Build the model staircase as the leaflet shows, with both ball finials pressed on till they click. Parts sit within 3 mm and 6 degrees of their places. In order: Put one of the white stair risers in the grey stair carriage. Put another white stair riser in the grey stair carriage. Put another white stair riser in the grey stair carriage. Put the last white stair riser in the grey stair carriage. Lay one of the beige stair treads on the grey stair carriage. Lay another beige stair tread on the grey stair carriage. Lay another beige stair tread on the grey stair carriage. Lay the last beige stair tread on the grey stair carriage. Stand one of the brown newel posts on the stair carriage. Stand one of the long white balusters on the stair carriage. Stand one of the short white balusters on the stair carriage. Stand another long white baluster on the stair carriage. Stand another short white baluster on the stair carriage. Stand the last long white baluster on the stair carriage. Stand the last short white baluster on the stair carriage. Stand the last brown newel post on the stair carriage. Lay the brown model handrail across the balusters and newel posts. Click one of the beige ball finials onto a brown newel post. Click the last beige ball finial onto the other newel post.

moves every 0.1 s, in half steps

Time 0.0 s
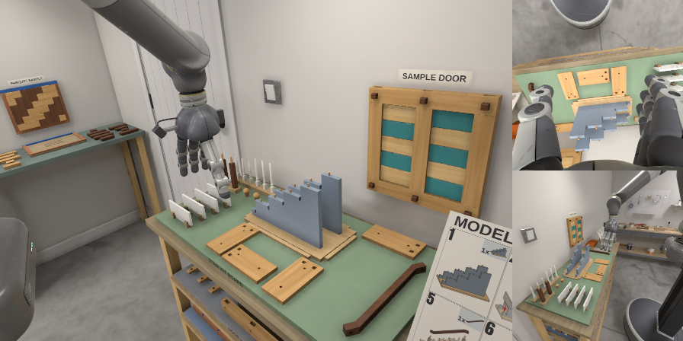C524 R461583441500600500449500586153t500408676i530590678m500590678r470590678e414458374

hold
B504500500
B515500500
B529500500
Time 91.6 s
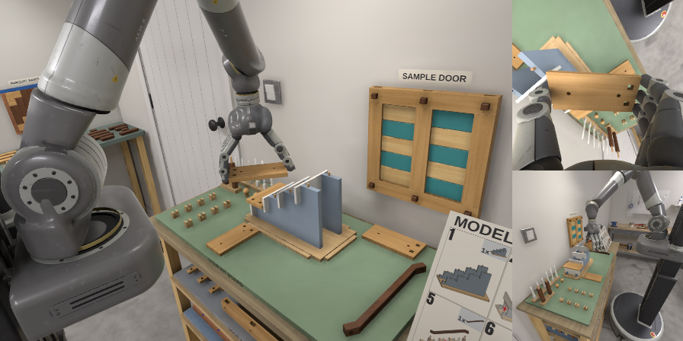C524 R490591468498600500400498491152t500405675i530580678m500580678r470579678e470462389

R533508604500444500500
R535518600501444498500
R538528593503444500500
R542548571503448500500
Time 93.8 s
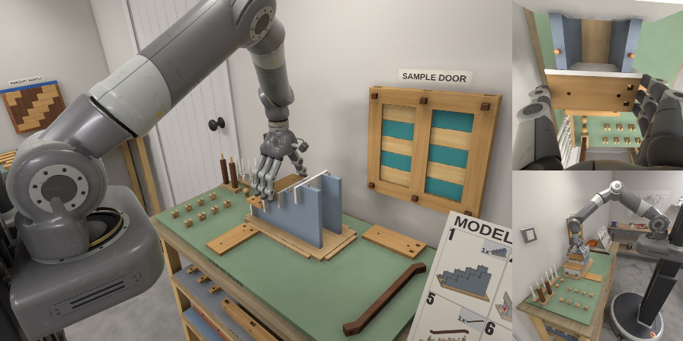C524 R508619492499600499425498434152t500405675i530580678m500580678r470579678e493495412

R502510497
R501510498
R500508500
R500508500
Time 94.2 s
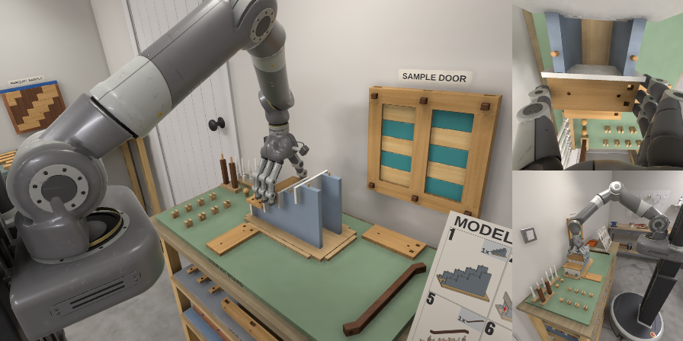C524 R508621492499600499425499434152t500405675i530580678m500580678r470579678e494495412

R500510500
R500508500
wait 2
Rt500510504i500495501m500495501r500495501
R500502500t500501500i500500501m500500501r500500501
R500500500t500499499i500502500m500502500r500502500
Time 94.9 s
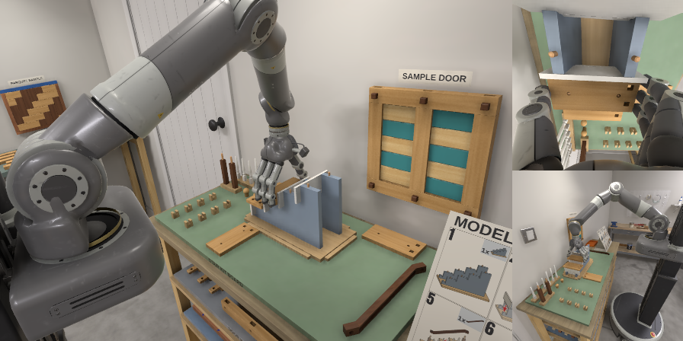C524 R508622492499600499425499434153t500404674i530581678m500580678r470580678e494496413

R500498500t500497499i500503500m500503500r500502500
R500484500500504500500t500496498i500503500m500503500r500503500
R498466503500510500500t500494496i500509500m500508500r500508500
R490452517500524500500t500498499i500510499m500510499r500510499
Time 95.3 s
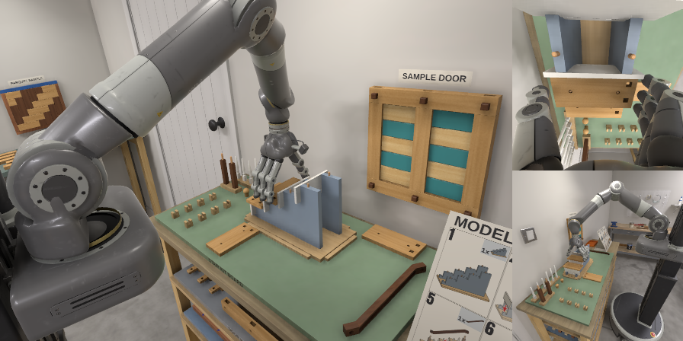C524 R508618493499600499423499437153t500400672i530586678m500586678r470585678e493494412

R482448531500538500500t500502501r500508499
R475452544500548500500t500505503i500503499
R472456551498554499500
R471458553498556499500
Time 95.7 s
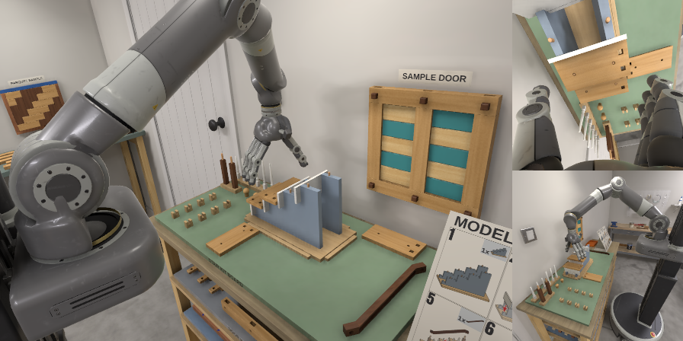C524 R503608502499600499405499468153t500402674i530593677m500593677r470593677e486490417

R471458553501556498500t500502501
R469458552501556498500t500501500
R469458549500556500500
R460462545500556500500
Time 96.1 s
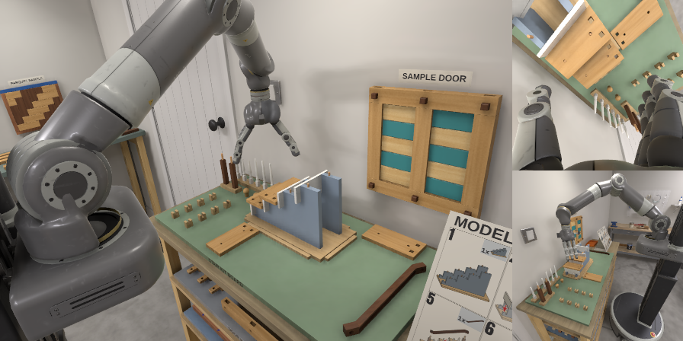C524 R496598513500600500401500511153t500404674i530594676m500593677r470593677e478489425

R452466534500556500500
R443474510501556498500
R438488487500556500500
R440502466500556500500
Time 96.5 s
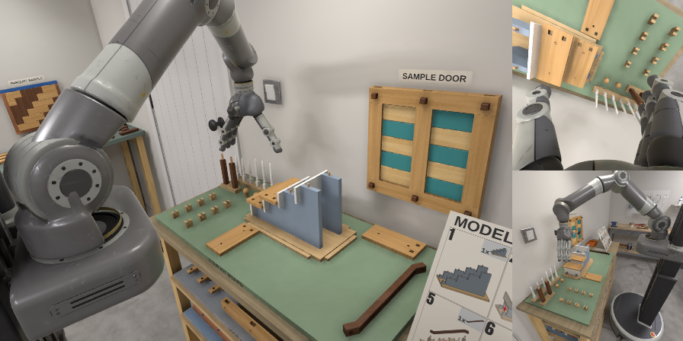C524 R483593516500600500415500553153t500404674i530594676m500593677r470593677e470483427

R448514452500556500500
R456520445500556500500
R460522443500556500500e482466474
R461524442502556501500
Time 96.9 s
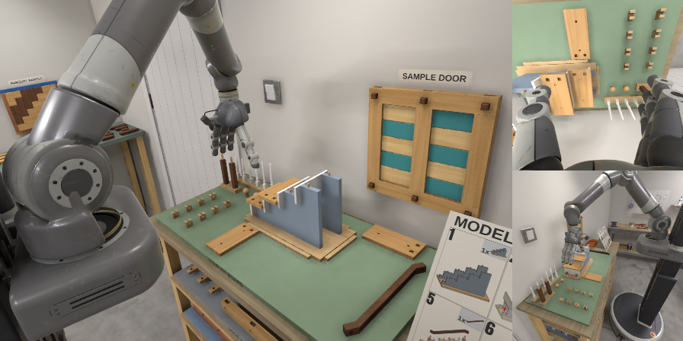C524 R473597505501600500446500584153t500404674i530594676m500593677r470593677e464475422

R464524441502556501500
R463524443500556500500
R463524443499556502500
R463524443499556502500
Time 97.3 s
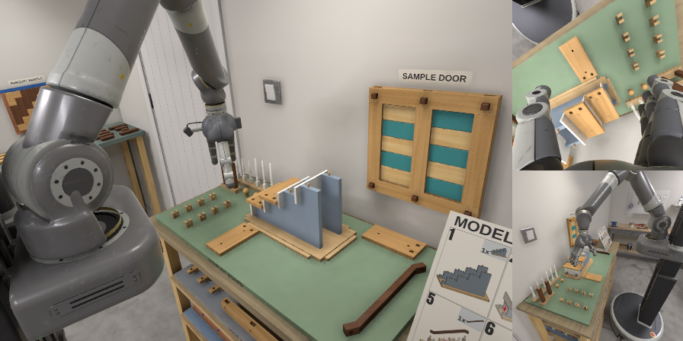C524 R465603492501600501487499599153t500404674i530594676m500593677r470593677e458468417

R464524441500556500500
R464526441500556500500
R464526441500554500500
R465524442502554501500
